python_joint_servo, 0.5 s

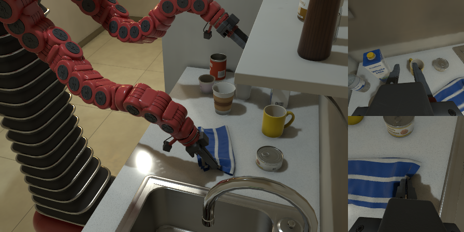R joints -11 16 17 12 39 -24 -25, 772 -215 926, 50 20 -84, 24 -97 -8, 3. L joints 15 18 -21 21 -25 -29 -10, 825 97 1199, 80 -10 -59, -13 -99 0, 30. Torso joints 802. Camera 931 -994 1703, -28 76 -59, 95 32 -4
right.servo_j([-0.197, 0.283, 0.291, 0.205, 0.688, -0.421, -0.436])
right.gripper.move(0.003)
left.servo_j([0.258, 0.313, -0.371, 0.365, -0.433, -0.499, -0.175])
left.gripper.move(0.030)
torso.move(0.802)

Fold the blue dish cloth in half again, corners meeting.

right.servo_j([-0.259, 0.275, 0.339, 0.238, 0.685, -0.449, -0.360])
right.gripper.move(0.000)
left.servo_j([0.257, 0.313, -0.371, 0.366, -0.433, -0.499, -0.176])
